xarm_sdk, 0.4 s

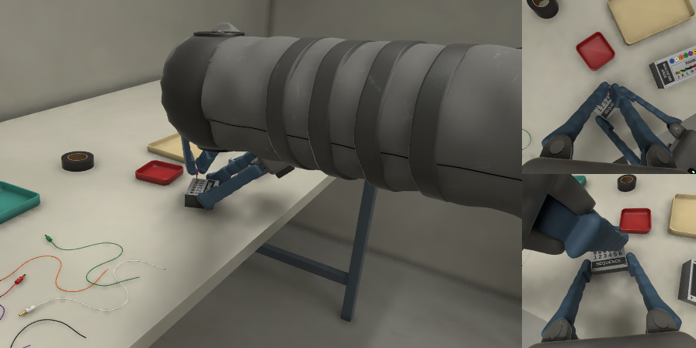R 707 -17 24, 61 47 -64, 61 -79 0, 69. L 746 -11 60, 44 -17 -88, -37 -93 0, 3. Camera 100 561 433, 59 -69 -41, -73 -67 8
right.set_servo_cartesian([707.3, -17.5, 24.0, 179.9, -50.1, 37.9])
right.set_gripper_position(470)
left.set_servo_cartesian([745.9, -10.8, 60.4, -179.8, -28.2, -22.1])
left.set_gripper_position(21)

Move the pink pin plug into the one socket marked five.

right.set_servo_cartesian([707.3, -17.4, 23.0, 179.8, -50.2, 37.8])
right.set_gripper_position(404)
left.set_servo_cartesian([745.9, -10.9, 49.0, -179.8, -28.1, -22.1])
left.set_gripper_position(0)
